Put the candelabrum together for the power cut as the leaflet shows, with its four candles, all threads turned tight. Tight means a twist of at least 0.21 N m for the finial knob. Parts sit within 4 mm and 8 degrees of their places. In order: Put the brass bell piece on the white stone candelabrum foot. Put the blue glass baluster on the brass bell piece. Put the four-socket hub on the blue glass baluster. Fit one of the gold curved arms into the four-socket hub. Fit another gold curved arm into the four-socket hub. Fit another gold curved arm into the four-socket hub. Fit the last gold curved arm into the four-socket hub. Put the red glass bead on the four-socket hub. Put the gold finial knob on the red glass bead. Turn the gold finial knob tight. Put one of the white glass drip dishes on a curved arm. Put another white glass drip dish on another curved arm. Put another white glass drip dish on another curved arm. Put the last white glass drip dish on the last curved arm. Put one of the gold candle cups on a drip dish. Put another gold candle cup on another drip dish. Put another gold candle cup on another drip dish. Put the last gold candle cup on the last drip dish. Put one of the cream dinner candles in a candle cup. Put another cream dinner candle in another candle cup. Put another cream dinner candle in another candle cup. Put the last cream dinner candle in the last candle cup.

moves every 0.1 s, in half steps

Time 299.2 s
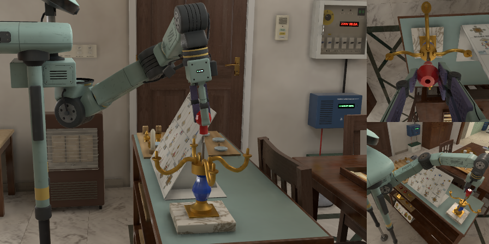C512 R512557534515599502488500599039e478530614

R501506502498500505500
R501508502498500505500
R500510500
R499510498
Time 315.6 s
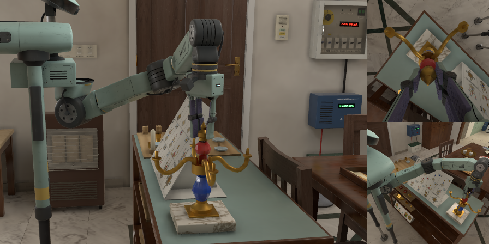C512 R512567535501600499430501572028e483541613

R499500503500604500500
R499500503502602499500
R501500502503606501500
R501500502503604501500
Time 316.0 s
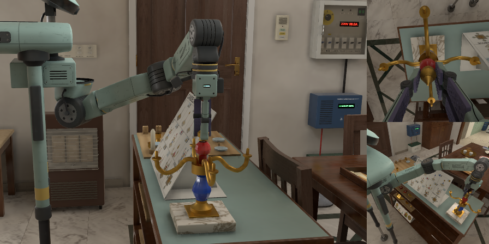C512 R512567535500600499502501600028e484542613

R501500502502606499500
R501500502502604499500
R501500502502604499500
R501500502502598499500
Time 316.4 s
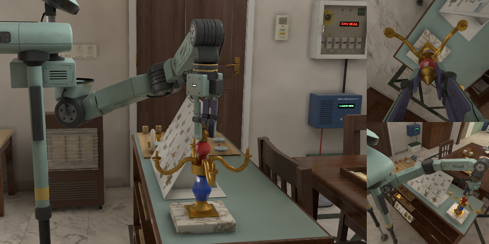C512 R512567535499600499572501569028e484543613

R501500502502560499500
R501500502502522499500
hold
hold
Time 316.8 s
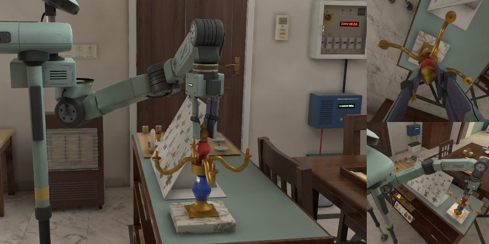C512 R512567535499600499584501555028e484543612

R501502502502500499510
hold
hold
hold
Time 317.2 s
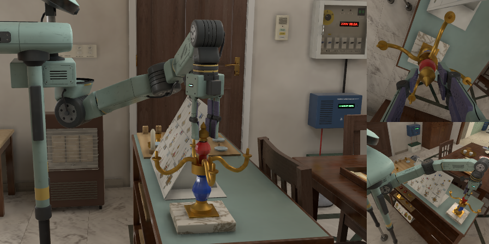C512 R512567535499600500584500555038e484543612

R499498498500492500500
R500498500500456500500
R500500500499420498500
R500500500499402498500e499486507
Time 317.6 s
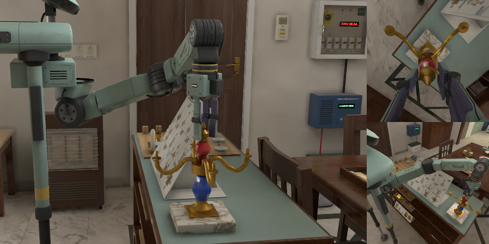C512 R512567535500600500554500584038e484543613

R500500500500402500500
R500500500500402500500
R500500500500400500500
R500500500498400501500
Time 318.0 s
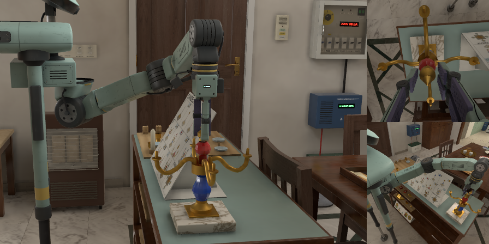C512 R512567535500600500481500598038e483540613

R500500500498400501500
R500500500500400500500
R500500500500400500500
R500500500500398500500
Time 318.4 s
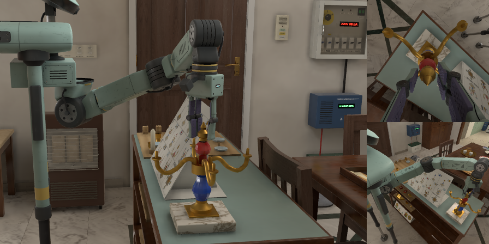C512 R512567535500600500419500558038e483539614

R500500500500400500500
R500500500500400500500
R500500500500400500500
R500500500500398500500
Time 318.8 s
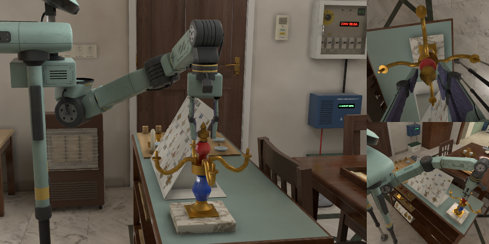C512 R512567535500600500401500486038e482537614

R500500500500398500500
R500500500500400500500
R500500500500398500500
R500500500500398500500
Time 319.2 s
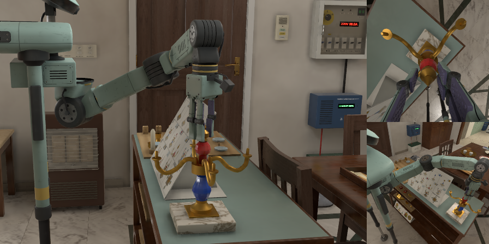C512 R512567535500600501439500421038e481535614

R500498500500402500500e499498503
R500498500500400500500
R500500500500402500500
R500500500500402500500
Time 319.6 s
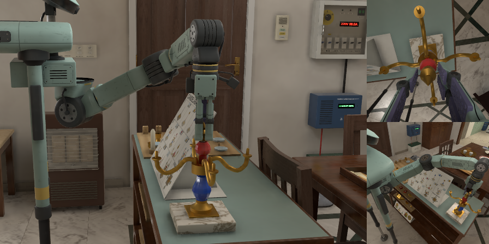C512 R512567535500600500510500401038e480534614

R500500500500400500500
R500500500500400500500
R500500500500400500500
R500500500500398500500
